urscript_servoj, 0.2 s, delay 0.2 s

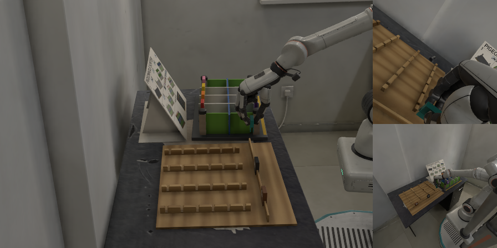R joints -6 -18 132 -1 29 -16, 521 79 142, 7 1 -100, 98 17 7, 8, tips 22 51 177, 34 81 178, 9 79 179, -14 58 80, -31 59 73. Torso joints 336. Base. Camera 462 1778 941, 16 -89 -43, -99 -16 -3
servoj([-0.1001, -0.3172, 2.3095, -0.0167, 0.5042, -0.2789])
rq_move(240)
set_thumb([0.022, 0.051, 0.177])
set_index([0.034, 0.081, 0.178])
set_middle([0.009, 0.079, 0.179])
set_ring([-0.014, 0.058, 0.080])
set_little([-0.031, 0.059, 0.073])
set_torso([0.336])
set_base([0.000, 0.000, 0.0000])

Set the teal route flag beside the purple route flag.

servoj([0.2006, -0.2630, 2.2193, 0.3147, 0.6457, -0.8717])
rq_move(255)
set_thumb([0.023, 0.066, 0.173])
set_index([0.032, 0.076, 0.176])
set_middle([0.008, 0.070, 0.175])
set_ring([-0.015, 0.062, 0.079])
set_little([-0.031, 0.059, 0.072])
set_base([0.000, 0.000, 0.0002])
